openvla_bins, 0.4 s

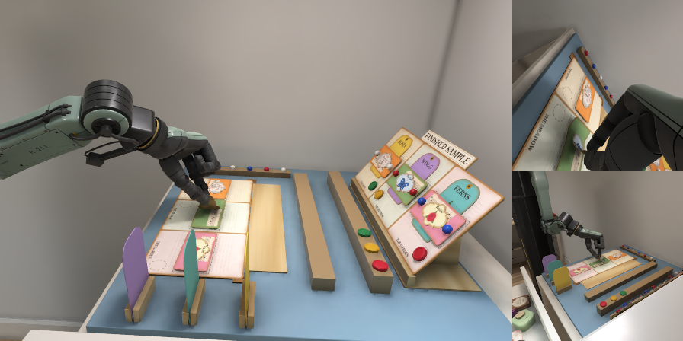R -104 47 710, 48 82 30, 24 -45 86, 0, tips 20 40 148, 24 56 148, 8 53 77, -14 52 69. Camera 378, 4 -93 -37

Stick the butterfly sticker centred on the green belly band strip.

127 141 127 107 128 128 0 128 128 128 128 128 128 128 128 128 128 128 128
